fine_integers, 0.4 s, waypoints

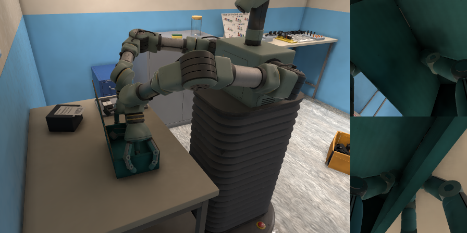R 530 -104 28, 4 14 -99, -5 -99 -14, 4, tips 0 -17 146, 6 4 146, -6 4 146. L 543 133 34, 7 49 -87, -4 -87 -50, 45, tips 0 24 150, 30 -15 147, -29 -16 147. Base. Camera 726 756 602, -38 -78 -50, -91 42 3
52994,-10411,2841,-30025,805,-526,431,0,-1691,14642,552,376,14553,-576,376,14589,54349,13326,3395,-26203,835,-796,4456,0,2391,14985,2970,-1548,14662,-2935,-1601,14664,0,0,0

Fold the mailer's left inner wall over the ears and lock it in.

53017,-10431,2812,-30037,812,-528,0,0,-326,13987,-887,-481,13579,861,-574,13574,54352,13100,2887,-27383,782,-558,3971,0,1857,14859,2990,-1169,14632,-2941,-1470,14664,18,-7,2
